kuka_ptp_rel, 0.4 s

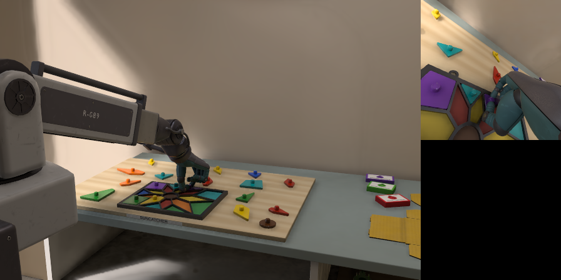R joints -2 72 64 -8 -35 13, 677 20 16, 1 0 -100, 99 -11 1, 0, tips 17 36 102, 20 59 101, 7 33 75, -8 29 69, -17 30 61. Torso joints 686. Base. Camera -396 -684 489, 83 49 -24, 51 -86 0

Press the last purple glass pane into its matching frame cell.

PTP_REL {A1 0.02, A2 1.74, A3 -6.7, A4 0.34, A5 -1.64, A6 -0.43}
GRIP(0.5)
